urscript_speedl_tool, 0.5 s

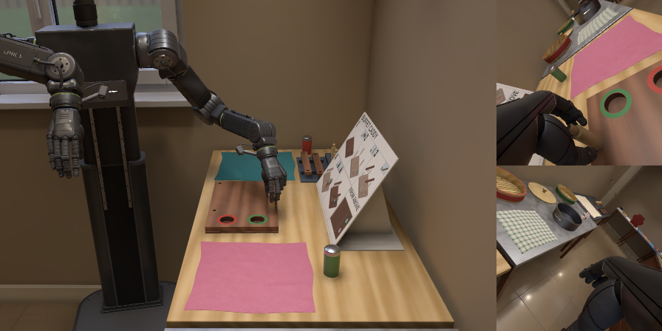R -375 372 936, 0 100 0, 18 0 -98, 81, tips 13 -10 103, 18 89 104, 3 90 105, -11 90 102, -24 88 86. L 55 633 1290, 2 100 -6, -33 7 94, 28, tips 13 -19 105, 20 -60 106, 5 -59 106, -9 -34 52, -18 -33 48. Base. Camera 700, -1 38 92, 100 2 0

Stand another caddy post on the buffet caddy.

speedl(in_tool([0.000, 0.000, 0.000, 0.00, 0.00, 0.00]), a=5) # right
rq_move(0) # right
set_thumb([0.000, 0.000, 0.000]) # right
set_index([0.000, 0.000, 0.000]) # right
set_middle([0.000, 0.000, 0.000]) # right
set_ring([0.000, 0.000, 0.000]) # right
set_little([0.000, 0.000, 0.000]) # right
speedl(in_tool([-0.003, -0.002, -0.064, 0.00, 0.00, -0.03]), a=5) # left
rq_move(154) # left
set_thumb([0.000, 0.004, 0.000]) # left
set_index([0.000, -0.005, 0.000]) # left
set_middle([0.000, -0.004, 0.000]) # left
set_ring([0.000, -0.001, 0.002]) # left
set_little([-0.001, -0.002, 0.002]) # left
set_base([0.000, 0.000, 0.000])
